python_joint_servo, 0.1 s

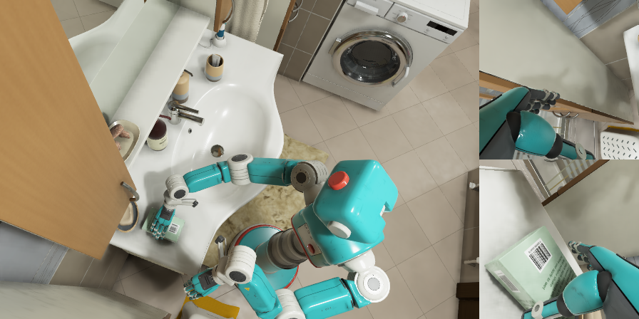R joints 41 37 -22 60 69 -63 -56, 426 -247 42, 7 -5 -100, 71 71 1, 63, tips 12 -8 81, 16 89 70, 2 94 74, -10 89 70, -24 79 60. L joints 82 -3 -45 83 28 -113 50, 408 -31 291, 0 0 -100, -100 0 0, 63, tips 10 8 81, 14 -69 82, 3 -70 83, -8 -70 80, -19 -69 68. Torso joints 380. Camera 456 -15 1162, -28 -28 -92, -90 42 15
right.servo_j([0.712, 0.649, -0.383, 1.049, 1.210, -1.091, -0.975])
right.gripper.move(0.063)
right.move_thumb(0.012, -0.008, 0.081)
right.move_index(0.016, 0.089, 0.070)
right.move_middle(0.002, 0.094, 0.074)
right.move_ring(-0.010, 0.089, 0.070)
right.move_little(-0.024, 0.079, 0.060)
left.servo_j([1.436, -0.049, -0.784, 1.447, 0.494, -1.976, 0.875])
left.gripper.move(0.063)
left.move_thumb(0.010, 0.008, 0.081)
left.move_index(0.014, -0.069, 0.082)
left.move_middle(0.003, -0.070, 0.083)
left.move_ring(-0.008, -0.070, 0.080)
left.move_little(-0.019, -0.069, 0.068)
torso.move(0.380)

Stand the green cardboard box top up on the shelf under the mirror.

right.servo_j([0.712, 0.626, -0.384, 0.995, 1.210, -1.061, -1.011])
right.move_index(0.016, 0.090, 0.069)
right.move_middle(0.003, 0.094, 0.074)
